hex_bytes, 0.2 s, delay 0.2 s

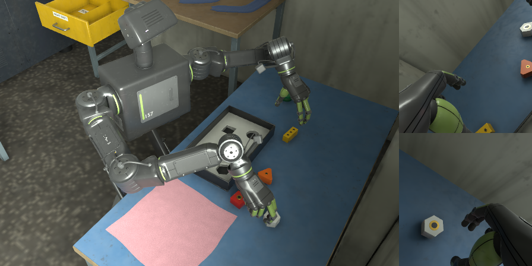R 165 891 610, 0 100 0, 72 0 -69, 55, tips 15 14 124, 23 84 125, 6 84 125, -10 40 65, -21 39 59. L 309 816 956, 0 100 0, -60 0 80, 96, tips 15 12 123, 23 -106 124, 6 -106 125, -10 -40 66, -21 -39 60. Base. Camera 983, 0 69 72, 100 0 0

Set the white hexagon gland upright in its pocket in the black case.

8AE86183D7EF7EA7D76208008008008008008008008008008017FC8107F980180D8008008007FC805800000800800800800800800800800800800800800800800800800800800
